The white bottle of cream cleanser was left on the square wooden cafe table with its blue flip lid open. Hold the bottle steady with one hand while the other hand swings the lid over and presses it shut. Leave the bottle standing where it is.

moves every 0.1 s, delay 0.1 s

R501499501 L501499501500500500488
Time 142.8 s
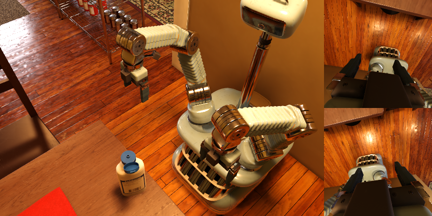C550 R478695432500600500435500576094e524675484 L543698355500600500435500576094e607677385

R502499495499501502500 L498497499498502502500
R505498487496502506500 L493494495495505504482
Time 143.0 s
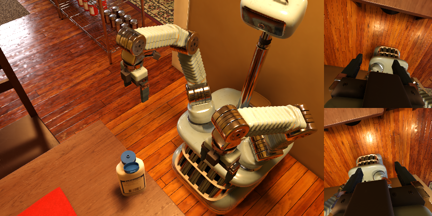C550 R478695432500600500435500576094e525675484 L543698355500600500435500576082e607677385

R508497477494502511500 L488490492492508506500
R509497471492503514500 L484488490490510508488
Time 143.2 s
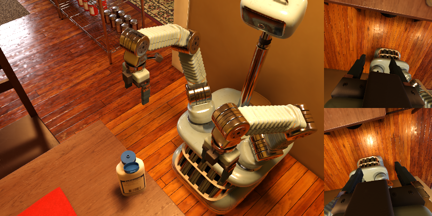C550 R479695428494600497437499577094e525675485 L541696353497600496439501579070e607677385

R510497467491504516500 L482487488489512510500
R511496467491504516500 L481486488489513511489
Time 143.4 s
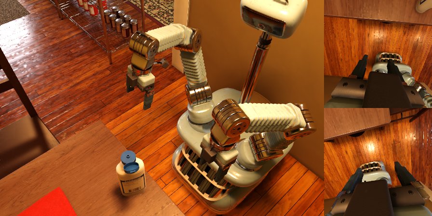C550 R480694422484598492439497579094e528674486 L538694351490599489445504583058e606677385

R512496466491504516500 L481486488488513511500
R511496466490504516500 L481486488488512510488
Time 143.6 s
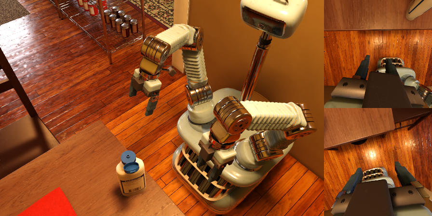C550 R483694415472595487442494581094e530673487 L533691349481597483453506588047e607677386

R511495466490504517500 L481485488488512510500
R511495466490504517500 L481485489488513511488
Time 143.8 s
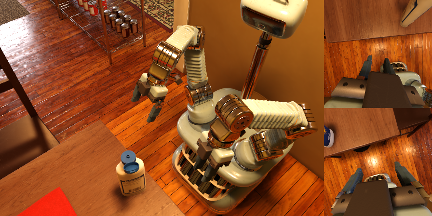C550 R485693408461590481445493583094e532673487 L529689346473593477460511591035e608676386

R511495466491504516500 L481485489488513511500
R511495467491504516500 L481485489488512511488
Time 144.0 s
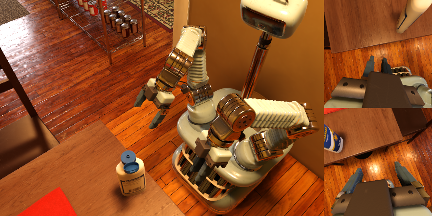C550 R487693399448582476449492586094e536672485 L524685343461588471470517594023e609676386

R511495467490504516500 L481484489488512510500
R512494467490504517500 L481484490488512510489
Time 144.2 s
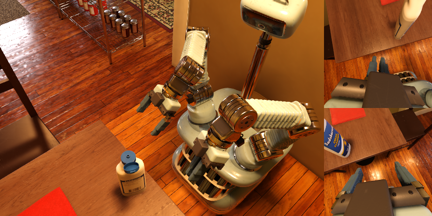C550 R490692392438574473453492588094e539672483 L520682340453582468476523594011e611676386

R512494467491504517500 L481485490489513511500
R512494468491504516500e525502479 L481485490489513511500
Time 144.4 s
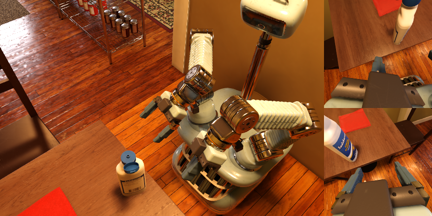C550 R491691386431566471456493589094e541672481 L517680339446577466481528594000e611676386

R512494468490504516500 L481484491488512511500
R512493469490504516500 L481484491488512510500
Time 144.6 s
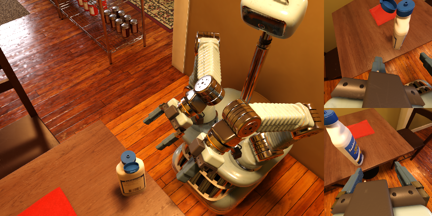C550 R494690378421553469460494591094e549673474 L512677336436569466489536593000e613676386

R512493469491504517500 L481483492488513511500
R513493469491504517500 L482483491488513511500
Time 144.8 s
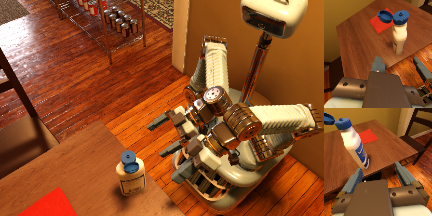C550 R497689371415542469464495593094e554675469 L508674334428561467495543590000e613676385

R513493469491504516500 L482483492489512510500
R512494472492504515500 L483485493490511509500
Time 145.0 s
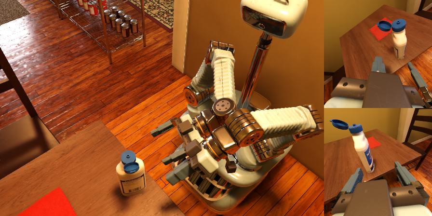C550 R500688364410530469467497594094e560678462 L504670332421553469499550587000e613677384

R509495478493503512500 L486488495491509508500
R508495483495502510500 L490490497493507507500
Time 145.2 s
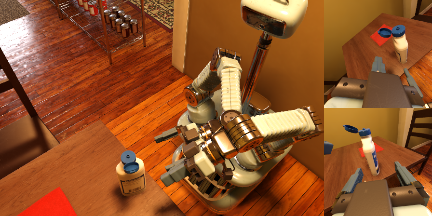C550 R501687360407522470469498595094e562679459 L502669331417548471502554584000e612677384

R505496490497501506500 L494493499496504504500
L497496500498502502500
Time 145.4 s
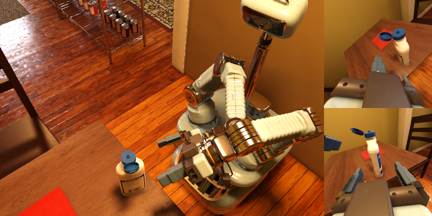C550 R503686357406515471470499596094e565682454 L500667330414543473503558582000e612677383

hold
hold
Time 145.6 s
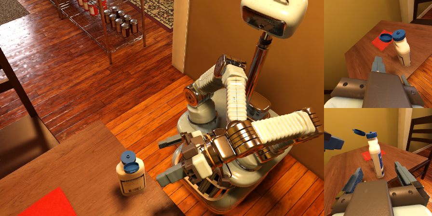C550 R503686356405514471471500596094e566683453 L500667330413542473503558581000e612677383

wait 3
R499497503 L500497502
L500497503
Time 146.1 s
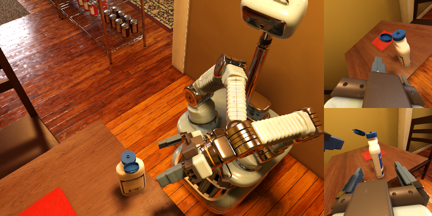C550 R503686356405514471470500596094e566683453 L500667330413542473503558581000e612677383

hold
hold
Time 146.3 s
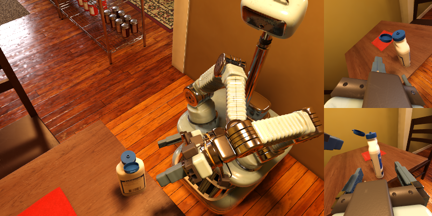C550 R503686357405514471470500596094e566683453 L500667330413542473503558581000e612677383

L501498501
hold
R498499500 L498498500
R492502497 L494498499
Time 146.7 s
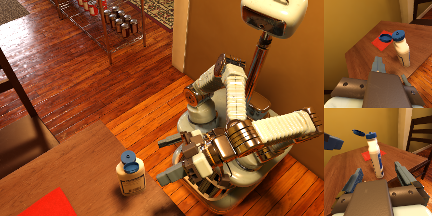C550 R503686357405514471470500596094e566683453 L500666330413542473503558581000e612677383

R484505493 L489498498
R476507490 L485498498
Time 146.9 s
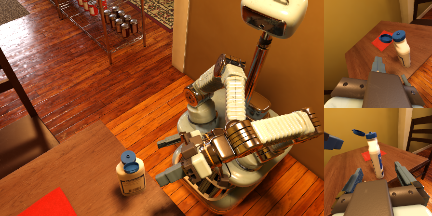C550 R500687355405514471470500596094e565683451 L498666330413542473503558581000e609678382

R471506489 L483498498
R468505488499499500500 L482497499
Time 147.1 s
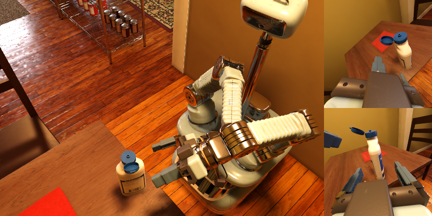C550 R495689353405514471471500596094e562684448 L495666329413542473503558581000e606678381

R467503488499499500489 L483497500500499500500
R467502489 L484498502
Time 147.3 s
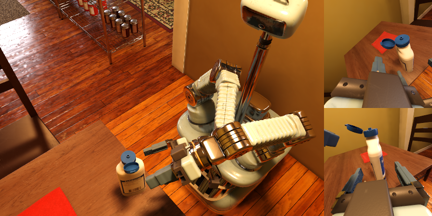C550 R488690350406514470470500595093e559686445 L491666328413542473503558581000e602679380

R470501491500499500479 L487498503
R476499493 L490497503
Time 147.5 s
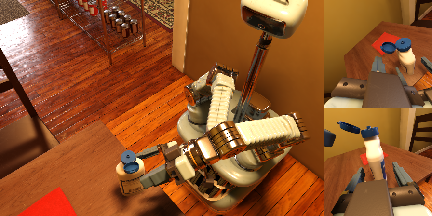C550 R481691348406514470470500595076e556687442 L488666329414543473503558581000e599680379

R484498496 L494497502
R493499499500500501500
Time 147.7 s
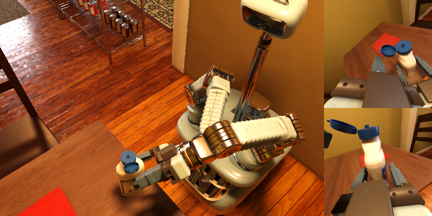C550 R477691346406514470470500595065e553688441 L486666329414543473503558581000e597680379

hold
L500498502
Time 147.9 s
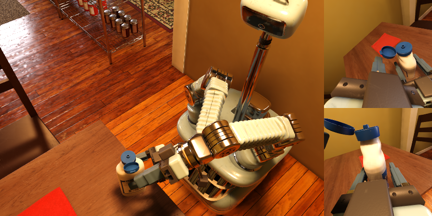C550 R476691346406514470470500595065e553688441 L486666329414542472503558581000e597680379

R500498501500500500481
hold
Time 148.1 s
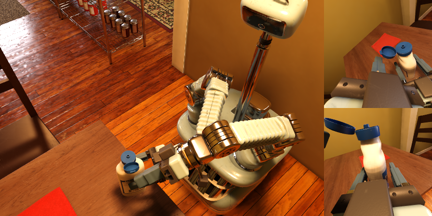C550 R476691346406514470470500595062e553688441 L486666329414542472503558581000e597680379

hold
hold
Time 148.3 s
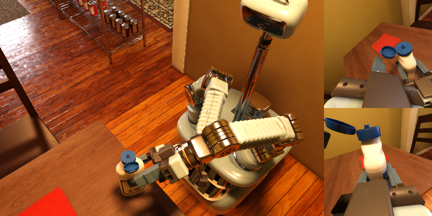C550 R476691346406514470470500595049e553688440 L486666329414542472503558581000e597680379

hold
R500499501500500500495
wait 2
L499495506
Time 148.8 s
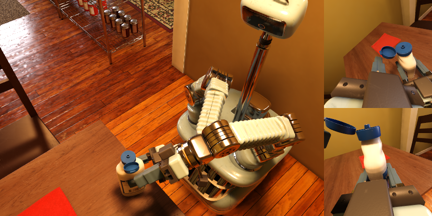C550 R476691346406514470470499595049e553688440 L486666329414542472503558581000e597680379

L497491511
L496486514
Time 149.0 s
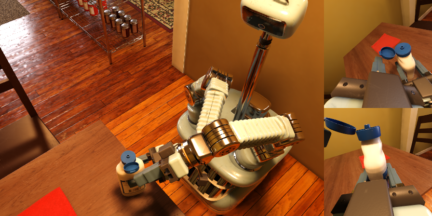C550 R476691346406514470470499595049e553688440 L485664331414542472502558581000e596680380

L496485514
L494484516
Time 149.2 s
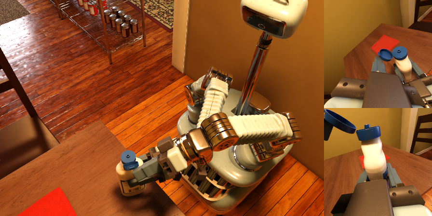C550 R476691346406514470470499595049e553688440 L485662333414542473503558581000e594680381

L493486519
L490489523
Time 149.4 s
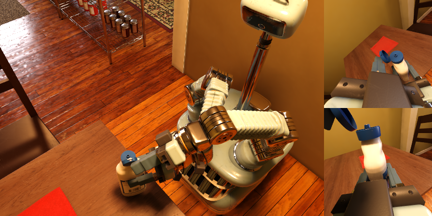C550 R476691346406514470470499595049e553688440 L483659337414543473503558581000e592680382

L489491524
L489494523
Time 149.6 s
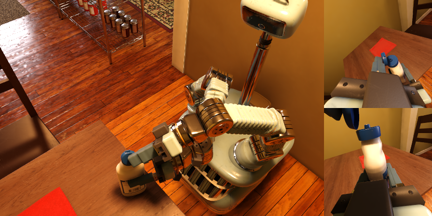C550 R476691346406514470470499595049e553688440 L481657342414542472503558581000e590680384

L491497519
L493501514
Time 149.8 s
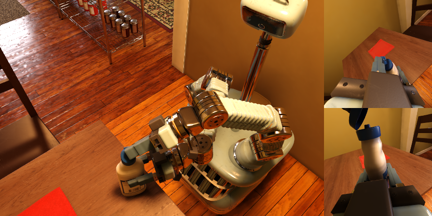C550 R476691346406514470470499595049e553688440 L479657345414542472503558581000e589680385

L495504510
L498505506
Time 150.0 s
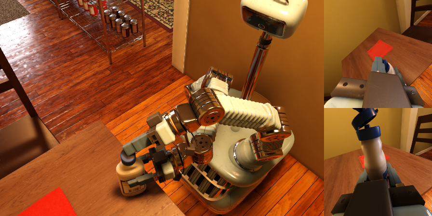C550 R476691346406514470470499595049e553688440 L478658348414542472503558581000e589680386

L500505504
L500505502
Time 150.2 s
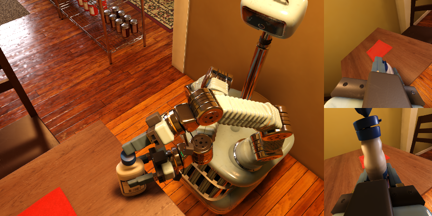C550 R476691346406514470470499595049e553688440 L478659348414542472502558581000e591679386

L500505502
hold
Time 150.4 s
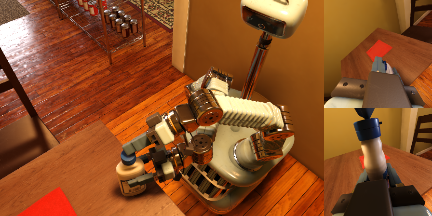C550 R476691346406514470470500595049e553688440 L478660348413541472502558581000e592679386

hold
hold
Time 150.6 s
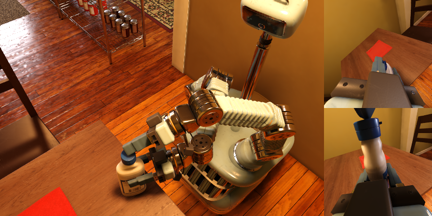C550 R476691346406514470470500595049e553688440 L478660348413541472502559581000e592679386

L500496501
R500499501500500500540 L500487501
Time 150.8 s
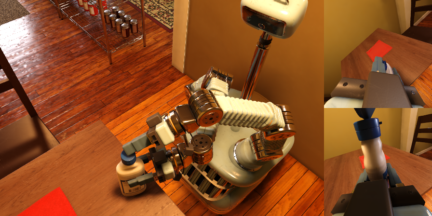C550 R476691346406514470470499595049e553688440 L478660348413542472502558581000e592679386

R500499501499500500540 L503476501
R501498502499500500540 L509470501
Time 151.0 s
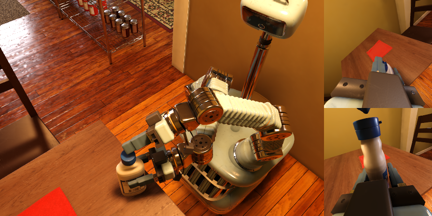C550 R476691346406514470470500595069e553688440 L478655348414542472503558581000e587680386

R504497503 L517471501
R510496504 L524475500
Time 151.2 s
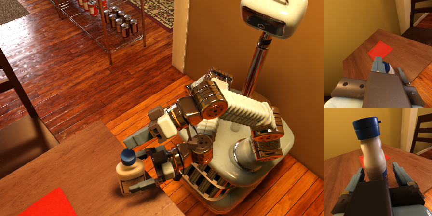C550 R476691346406514470470500595094e554688441 L481650348414542473503558581000e583681387

R524496508 L530481499
R538496513 L534486499
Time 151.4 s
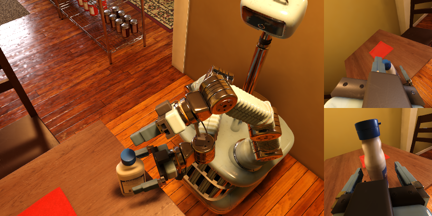C550 R480691347406514470470500595094e556687443 L487646347414542473503558581000e585681387

R547494517 L534491499
R548494517 L531495499
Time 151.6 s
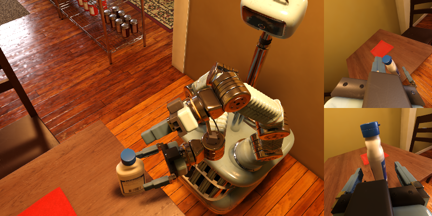C550 R487690350406513470470500595094e558686445 L492644347414542472502558581000e589679387

R539496514 L523497500
R527497510 L515499500
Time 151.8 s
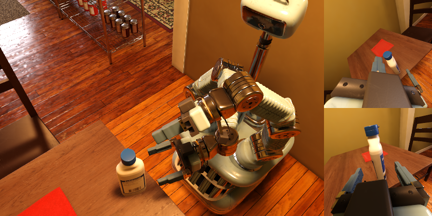C550 R497689353406513470469500595094e563684449 L498643347414542472502558581000e596678387

R513498506 L507499501
hold
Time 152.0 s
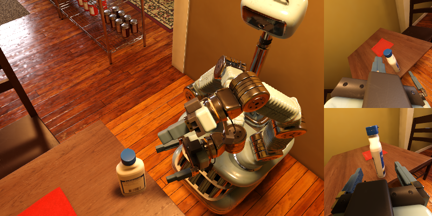C550 R502689354406514470470500595094e566684451 L501644346414542472502558581000e600677387

hold
R500498501
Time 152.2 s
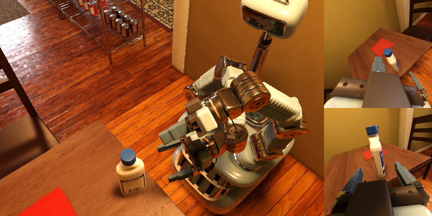C550 R502689354406514470470500595094e566684452 L501644346414542472503558581000e601677387

hold
hold
